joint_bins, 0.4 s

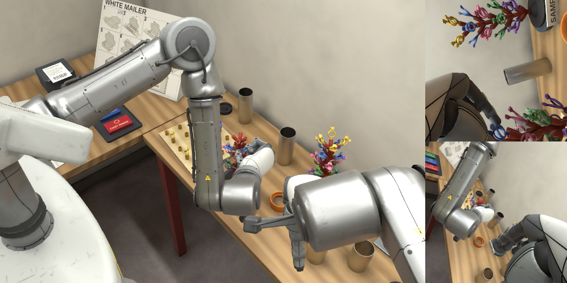R joints 81 95 -49 133 -71 64 -161, 388 -197 389, 0 0 -100, 71 70 0, 104, tips 9 -10 133, 25 112 135, 7 113 135, -11 113 131. L joints 110 18 -130 121 55 -106 97, 590 126 180, 25 90 -36, -97 23 -9, 12, tips 15 -31 134, 17 -71 136, 7 -48 75, -11 -44 68. Torso joints 721. Base. Camera 69 -405 960, 43 56 -71, 77 -64 -3

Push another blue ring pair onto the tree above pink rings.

128 128 128 128 128 128 128 255 128 128 128 128 128 128 128 128 128 128 128 128 145 127 136 124 148 136 122 31 128 129 128 127 128 128 127 128 129 128 128 129 128 128 128 128
